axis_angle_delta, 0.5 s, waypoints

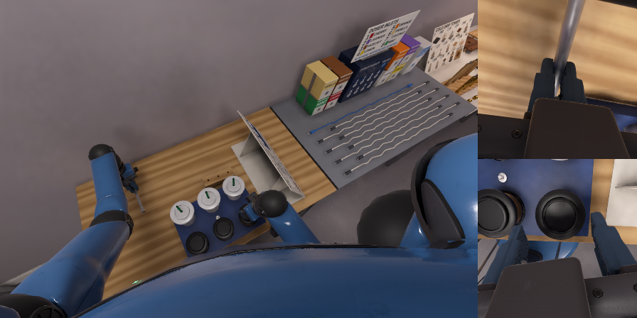R 305 -112 203, 29 14 -95, 43 -90 0, 70. L 535 344 107, -19 -6 -98, 31 -95 0, 11. Base. Head -14 60. Camera 99 -14 950, 48 -12 -87, -25 -97 0

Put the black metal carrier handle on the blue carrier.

right position: -0.2 -0.1 0.1; rotation: 0.51 -0.86 0.01 0.2
left position: -0.2 -0.1 0.2; rotation: 0.46 -0.89 -0.01 0.2; gripper: 0.0
base: -8.2 -4.4 -0.1
